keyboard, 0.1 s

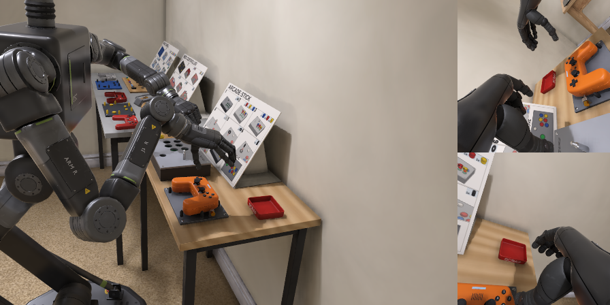R -7 444 960, 29 94 17, 96 -29 1, 78, tips 15 0 124, 21 93 125, 4 93 125, -12 94 122, -27 94 108. L -94 454 1185, 45 89 -9, -55 35 76, 57, tips 15 2 124, 15 -96 126, 6 -44 74, -10 -40 66, -22 -39 60. Base. Camera 612, 3 39 92, 100 -7 0

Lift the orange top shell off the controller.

R> a3 f8 w8 k2 q3 j2
